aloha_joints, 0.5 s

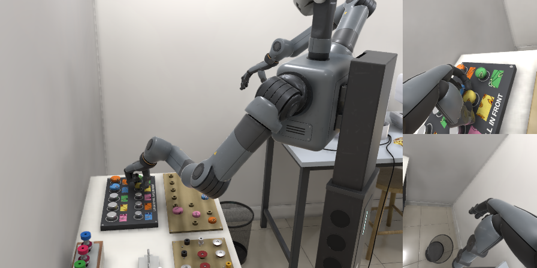R joints 18 140 -52 123 -34 14 156, 439 -414 307, 1 0 -100, 100 0 1, 96, tips 17 -13 122, 29 106 123, 6 107 125, -18 107 121. L joints 23 30 -42 83 8 -56 54, 624 177 24, 2 0 -100, -100 -7 -2, 11, tips 12 -27 106, 26 -65 108, 6 -45 63, -14 -43 56. Torso joints 689. Base. Camera -337 1243 818, 50 -78 -37, -84 -54 2
[0.397, 0.520, -0.737, 1.457, 0.138, -0.979, 0.935, 0.12, 0.012, -0.027, 0.106, 0.026, -0.065, 0.108, 0.006, -0.045, 0.063, -0.014, -0.043, 0.056, 0.320, 2.438, -0.909, 2.139, -0.588, 0.242, 2.715, 1.00, 0.017, -0.013, 0.122, 0.029, 0.106, 0.123, 0.006, 0.107, 0.125, -0.018, 0.107, 0.121, 0.689, 0.000, 0.000, 0.000]

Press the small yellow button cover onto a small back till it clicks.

[0.392, 0.530, -0.730, 1.479, 0.153, -1.003, 0.925, 0.17, 0.012, -0.023, 0.106, 0.026, -0.068, 0.108, 0.006, -0.045, 0.063, -0.014, -0.043, 0.056, 0.313, 2.438, -0.899, 2.137, -0.588, 0.243, 2.719, 1.00, 0.017, -0.013, 0.122, 0.029, 0.106, 0.124, 0.006, 0.107, 0.125, -0.018, 0.107, 0.121, 0.689, 0.000, 0.000, -0.001]
